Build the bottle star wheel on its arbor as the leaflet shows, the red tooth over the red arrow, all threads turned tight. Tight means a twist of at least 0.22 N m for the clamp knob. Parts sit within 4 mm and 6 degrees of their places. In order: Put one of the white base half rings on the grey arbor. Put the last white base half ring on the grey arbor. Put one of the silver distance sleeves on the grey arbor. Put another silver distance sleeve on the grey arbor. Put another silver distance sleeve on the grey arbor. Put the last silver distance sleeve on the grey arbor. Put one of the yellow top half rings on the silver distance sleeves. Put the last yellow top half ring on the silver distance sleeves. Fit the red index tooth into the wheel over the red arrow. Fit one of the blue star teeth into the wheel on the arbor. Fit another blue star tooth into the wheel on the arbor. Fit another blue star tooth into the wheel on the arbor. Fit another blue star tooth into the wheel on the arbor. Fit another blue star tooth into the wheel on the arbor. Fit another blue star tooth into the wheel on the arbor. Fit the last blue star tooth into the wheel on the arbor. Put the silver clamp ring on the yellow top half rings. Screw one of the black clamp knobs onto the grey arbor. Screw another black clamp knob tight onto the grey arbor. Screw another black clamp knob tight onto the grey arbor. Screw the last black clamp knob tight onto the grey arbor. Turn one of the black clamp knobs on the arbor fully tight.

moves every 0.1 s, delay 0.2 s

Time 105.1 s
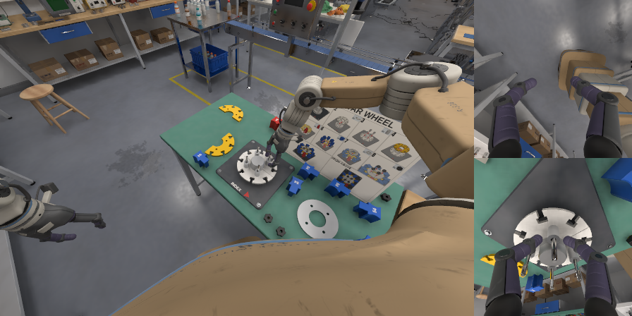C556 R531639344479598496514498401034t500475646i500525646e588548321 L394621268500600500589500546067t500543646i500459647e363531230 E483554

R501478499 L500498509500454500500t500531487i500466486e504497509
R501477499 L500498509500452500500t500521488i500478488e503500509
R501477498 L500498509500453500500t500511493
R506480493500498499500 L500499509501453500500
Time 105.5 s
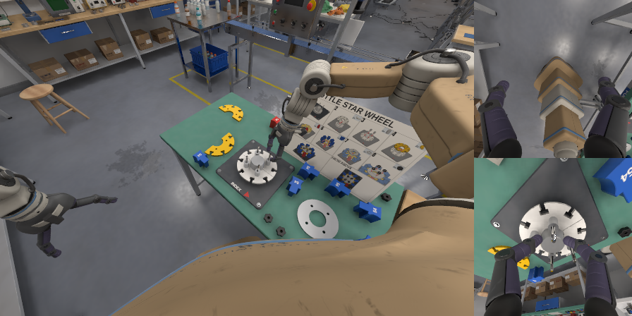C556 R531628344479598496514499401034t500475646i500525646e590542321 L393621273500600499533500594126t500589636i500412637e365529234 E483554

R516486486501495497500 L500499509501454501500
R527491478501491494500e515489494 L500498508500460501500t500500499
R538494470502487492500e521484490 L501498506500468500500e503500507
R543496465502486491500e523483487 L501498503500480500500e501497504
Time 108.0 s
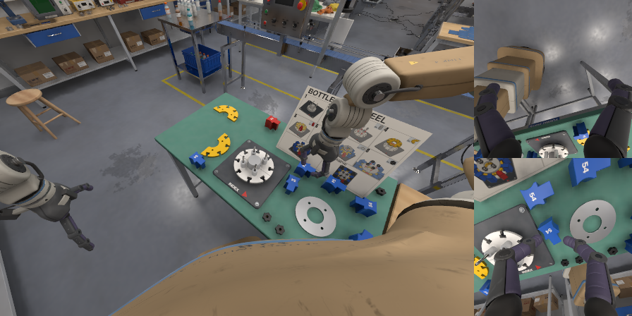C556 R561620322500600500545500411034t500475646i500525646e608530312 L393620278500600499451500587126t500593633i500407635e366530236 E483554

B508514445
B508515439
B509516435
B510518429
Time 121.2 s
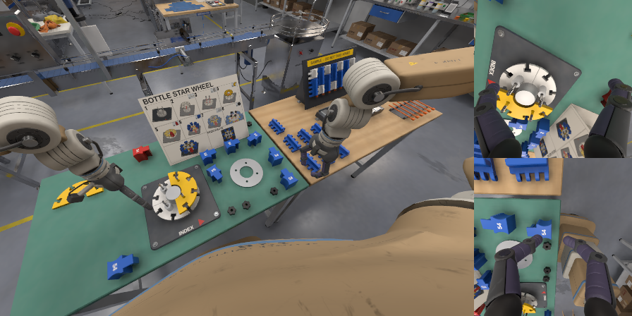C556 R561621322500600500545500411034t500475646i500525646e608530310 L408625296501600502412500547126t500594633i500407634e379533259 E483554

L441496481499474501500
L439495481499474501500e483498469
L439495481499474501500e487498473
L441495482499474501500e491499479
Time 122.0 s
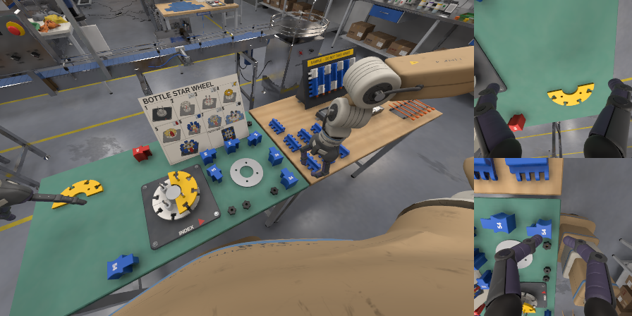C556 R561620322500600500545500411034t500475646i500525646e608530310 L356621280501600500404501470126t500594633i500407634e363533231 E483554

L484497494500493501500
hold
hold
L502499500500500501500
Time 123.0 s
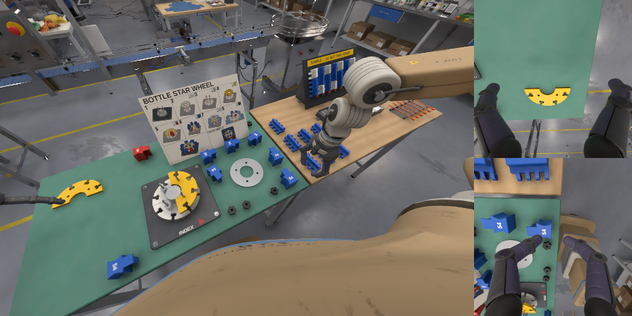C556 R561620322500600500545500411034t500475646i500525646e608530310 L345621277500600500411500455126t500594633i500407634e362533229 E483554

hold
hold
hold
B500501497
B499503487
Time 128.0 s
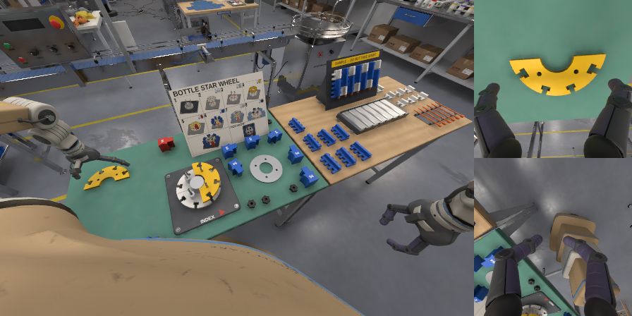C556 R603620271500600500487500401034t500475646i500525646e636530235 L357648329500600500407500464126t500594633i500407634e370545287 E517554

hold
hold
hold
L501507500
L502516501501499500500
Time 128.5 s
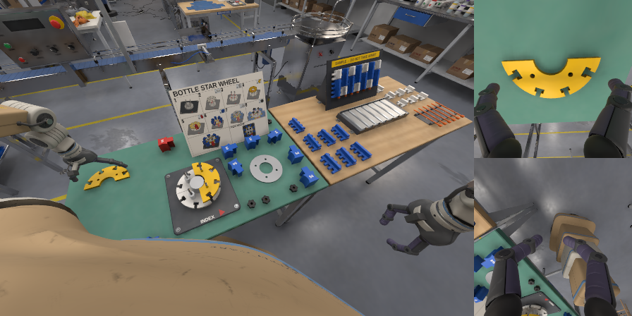C556 R603620271500600500487500401034t500475646i500525646e635530235 L355648328500600500407500463126t500594633i500407634e369545286 E517554

L502517500
L501513500t500493505i500506504
L501508499t500487509i500512508
L501503499t500487509i500511508
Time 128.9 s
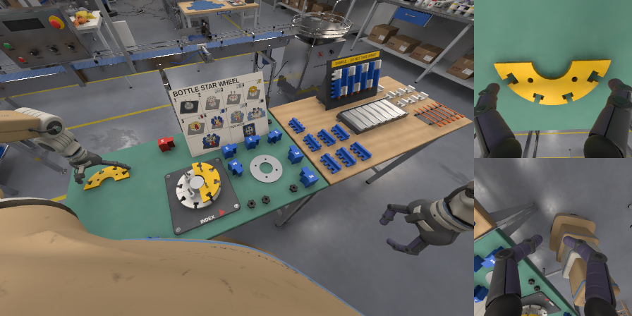C556 R603620271500600500487500401034t500475646i500525646e636530235 L355655329500600500408500462126t500593634i500407634e371548289 E517554

Li500511508
L501499499t500498500i500503501
Lt500495502i500508503
Lt500491504i500514505
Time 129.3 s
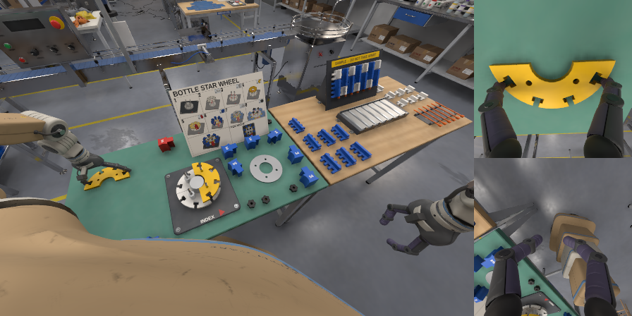C556 R603620271500600500487501401034t500475646i500525646e635530235 L355656329500600500408500462126t500585640i500414640e372549290 E517554

hold
Lt500489505i500514506
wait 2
L501490499500501500500
L503482498500504500500
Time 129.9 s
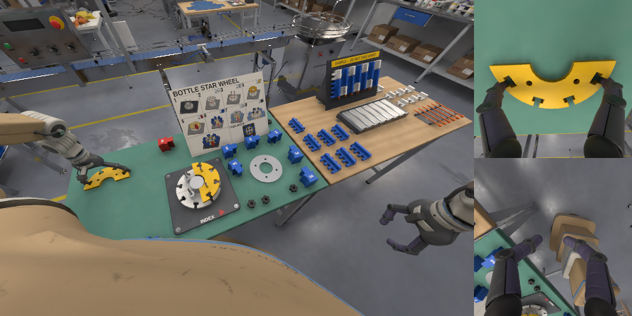C556 R603620271500600500487500401034t500475646i500525646e635530235 L355657329500600500408500462126t500585640i500416640e372549290 E517554

L509480497500513500500
L518481495500524500500
L526482494500534500500
L530485493500540500500
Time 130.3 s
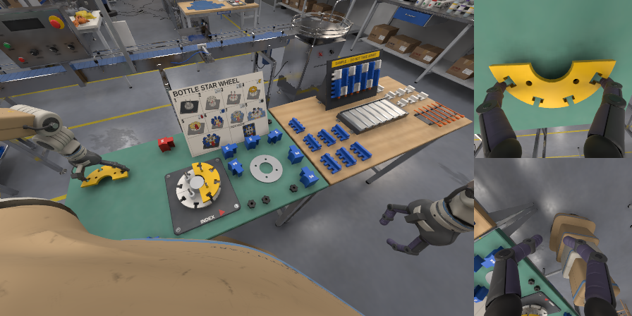C556 R603620271500600500487500401034t500475646i500525646e636530235 L358651329500600500403500475126t500584640i500416640e370546287 E517554

L532486493500544500500
L532486493500544500500
L532486493499544500500
L532485493499545499500
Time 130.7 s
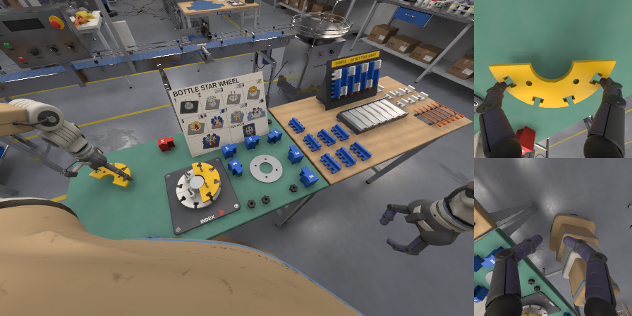C556 R603620271500600500487500401034t500475646i500525646e636530235 L371645326499600501406499535126t500584640i500416640e367543282 E517554

L532485493499544499500
L532486493500543500500
L533486492500545500500
L532485492499545499500
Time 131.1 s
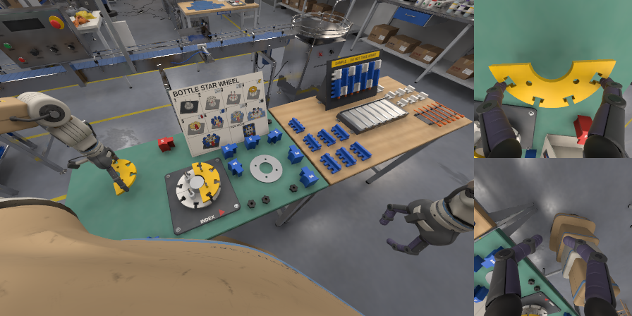C556 R603620271500600500487500401034t500475646i500525646e635530235 L384639324500600500448500585126t500584640i500416640e366542281 E517554

L531486493499544499500
Re499500501 L531486493500544500500e507494513
L532486493500544500500
L532485493500544500500
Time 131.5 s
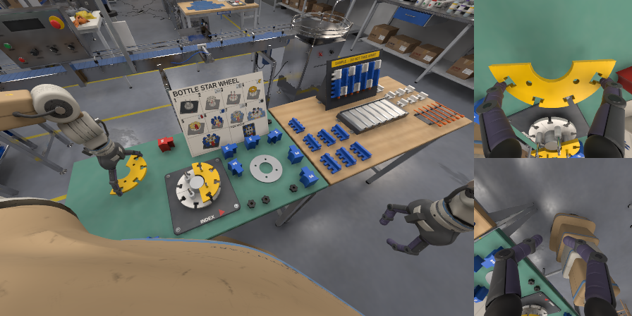C556 R603620271500600500487500401034t500475646i500525646e635530235 L398634321500600500513500599126t500584640i500416640e367541283 E517554

L532486493499543499500
L532487493499544499500
L532488493500544500500
L532489492500544500500e519492522
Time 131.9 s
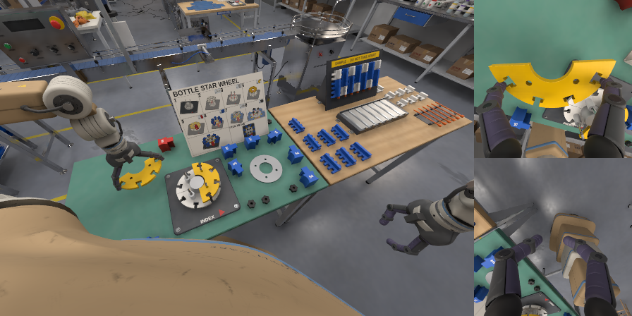C556 R602620271500600500487500401034t500475646i500525646e635530235 L412628319500600500571500570126t500584640i500416640e371539290 E517554

L532491493500544500500e522489524
L531494493500544500500e524487524
L531496492499544500500e526490524
L532497492499544499500e527493522
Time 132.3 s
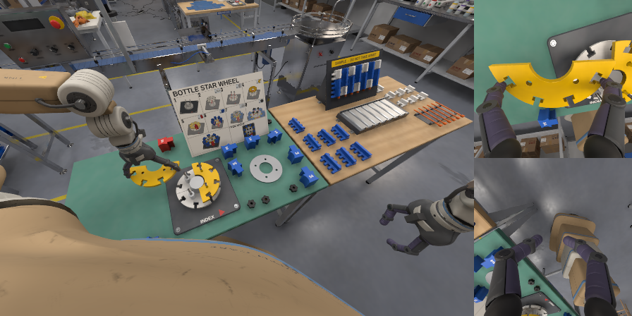C556 R602620271500600500487500401034t500475646i500525646e635530235 L425625317500600500599500510126t500584640i500416640e378536299 E517554

L532497493499544499500
L531497493500544500500
L530498493500543500500
L529499493500541499500
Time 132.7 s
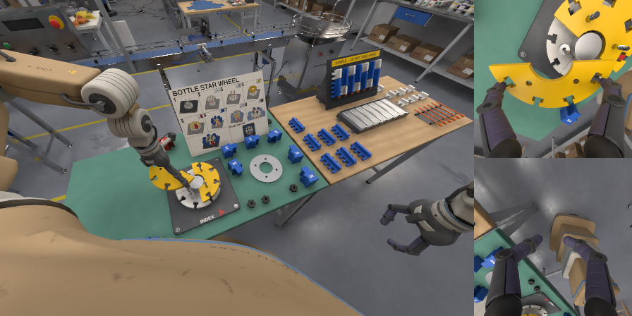C556 R602620271500600500487500401034t500475646i500525646e635530234 L439623314499600500584500446126t500584640i500416640e390532309 E517554

L522504494500531499500
L514508496500519499500
L506506498500509500500
L501501499500503500500
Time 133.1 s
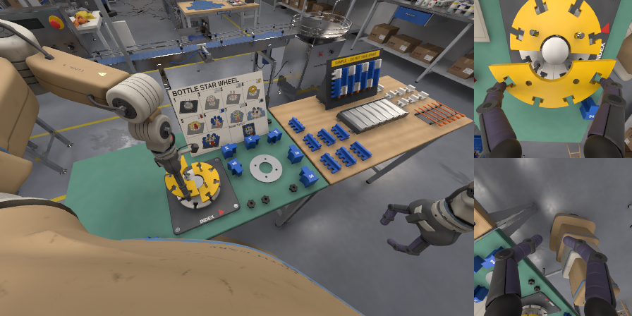C556 R602620271500600500487500401034t500475646i500525646e635530234 L450625312499600500545500411126t500584640i500416640e402532316 E517554

hold
hold
hold
hold
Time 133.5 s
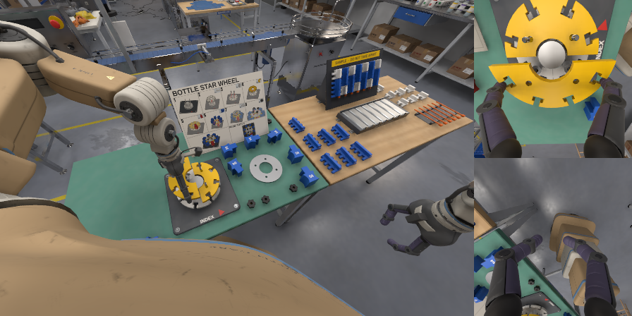C556 R602620271500600500487500401034t500475646i500525646e635530234 L451626312499600500540500408126t500584640i500416640e404533317 E517554

L498499499
hold
hold
hold
L499501499499500501500
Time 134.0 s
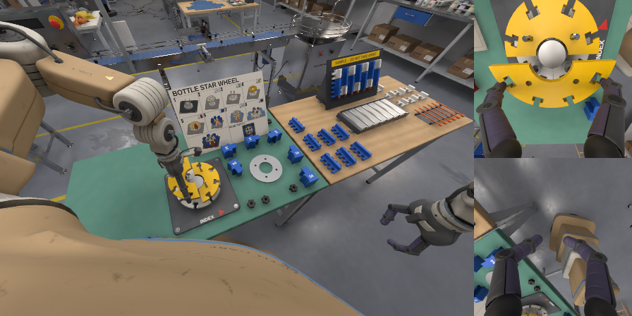C556 R602620271500600500487500401034t500475646i500525646e635530234 L451626312499600500540500408126t500584640i500416640e404533317 E517554

L499504499499501502500
L500506499499501502500
L500505499
hold
hold
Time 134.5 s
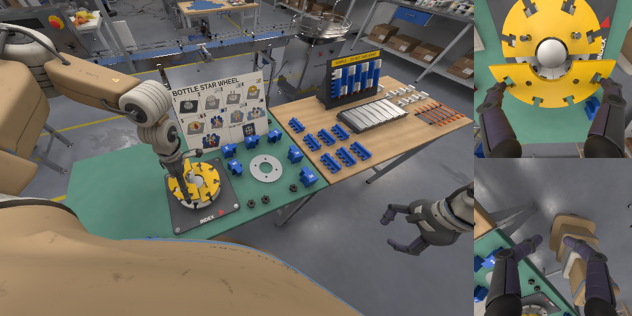C556 R602620271500600500487500401034t500475646i500525646e635530234 L451628312497600498539500408126t500584640i500416640e406535318 E517554

hold
L499507499
L499515499e504508502
L499517499
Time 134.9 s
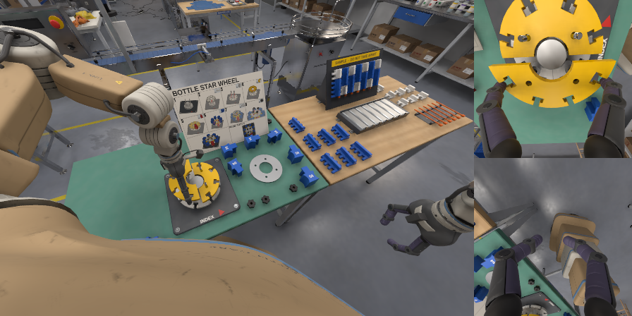C556 R602620271500600500487500401034t500475646i500525646e635530234 L451629312497600498540500408126t500584640i500416640e406535318 E517554

L499515499
L499511498
L499507499
hold
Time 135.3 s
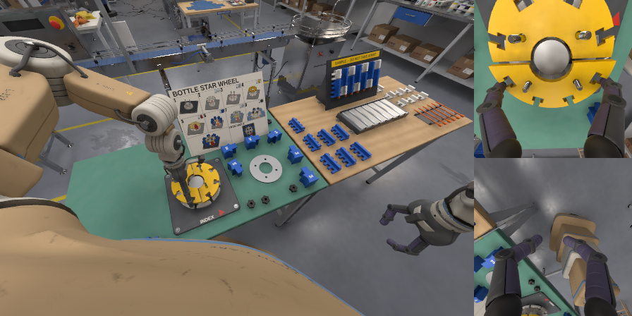C556 R602620271500600500487500401034t500475646i500525646e635530234 L450637312497600498540499408126t500584640i500416640e407540319 E517554

L499500499
hold
L499499499
Lt500493503i500510504
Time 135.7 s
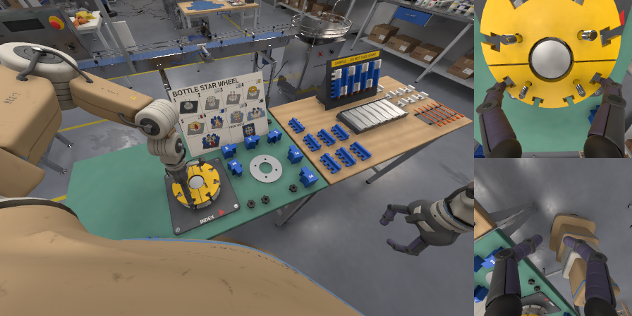C556 R602620271500600500487500401034t500475646i500525646e635530234 L450639312497600498539500408126t500584640i500415640e407541319 E517554

Lt500498501i500503501
Lt500501499i500499499
Lt500503498i500497498
Lt500505496i500495496
Lt500510492i500491494
Lt500508494
Li500496498
L500498499
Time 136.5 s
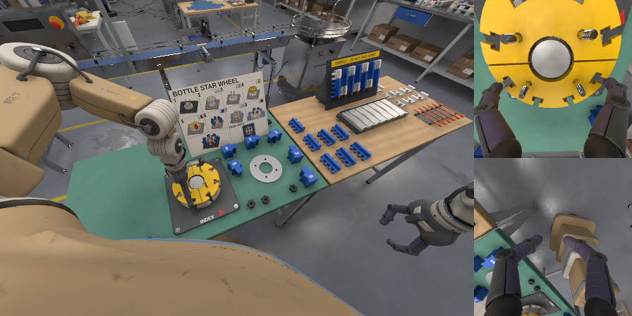C556 R602620271500600500487500401034t500475646i500525646e635530234 L450639312497600498540500408126t500590636i500410636e407541319 E517554

L499490499500499500500
L498481500500497500500
L495476502500490500500
L490474505500481500500t500494505i500506504
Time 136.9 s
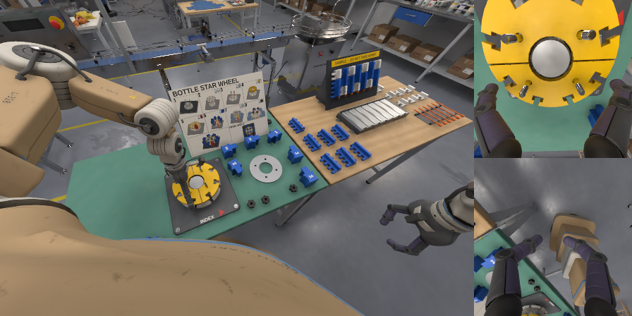C556 R602620271500600500487500401034t500475646i500525646e635530234 L450637312497600498540500408126t500595632i500406634e407540319 E517554

L484477508500469500500t500488509i500512508
L480482511500459500500t500488509
L478489512501456500500t500488508i500513509
L478493512501455500500t500489506i500512507e478495488
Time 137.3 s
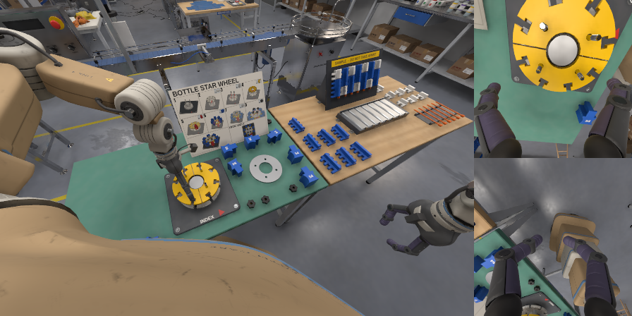C556 R602620271500600500487500401034t500475646i500525646e635530235 L446627314498600498564500423126t500590636i500410637e400534316 E517554

L478495512501455500500t500490504i500512505
L478495512501455500500t500492502i500514502
L478495511500455500500t500495501i500511501
L478494511501455500500t500496500i500512500
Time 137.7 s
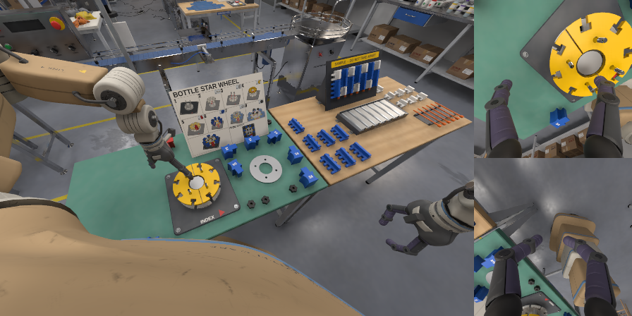C556 R602621271500600500487500401034t500475646i500525646e635530235 L437625319500600498598500480126t500575645i500425646e390534310 E517554

L478495512501456501500t500495500i500512500
L479495512500455501500t500490500i500512500e492495492
L479495511500455501500t500490500i500512500e494493493
L480494511501458501500t500491500i500512500
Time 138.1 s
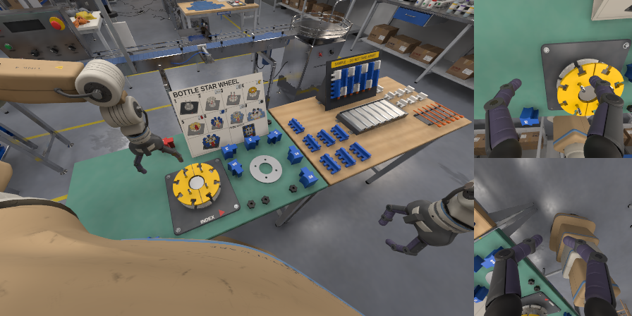C556 R602621271500600500487500401034t500475646i500525646e635530235 L428623325501600499589499546111t500568646i500440647e383535304 E517554

L483495509501465501500t500493500i500512500
L488496506501475501500t500493500i500512500
L493498503500486501500t500492500i500512500
Lt500491500i500505500
